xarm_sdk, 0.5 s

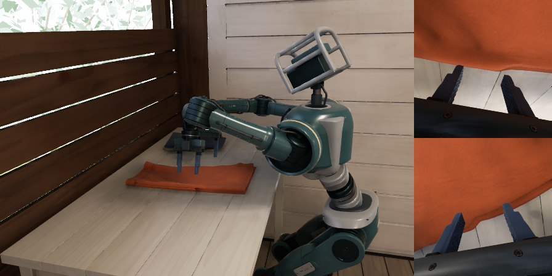R 483 7 869, -6 24 -97, 98 22 -1, 60. L 451 217 873, -7 31 -95, -98 -20 1, 59. Base. Camera -273 1314 1395, 48 -83 -29, -87 -49 -3
right.set_servo_cartesian([482.6, 7.0, 868.9, -179.6, -14.2, 102.6])
right.set_gripper_position(464)
left.set_servo_cartesian([451.3, 216.6, 873.1, 179.6, 18.8, -78.7])
left.set_gripper_position(460)
base.move(0.0, 0.0, 0.0)

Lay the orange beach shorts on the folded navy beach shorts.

right.set_servo_cartesian([484.9, 12.7, 836.2, -179.3, -19.7, 102.6])
left.set_servo_cartesian([441.9, 214.6, 835.9, 179.3, 25.3, -77.4])
base.move(0.0, 0.1, 0.0)
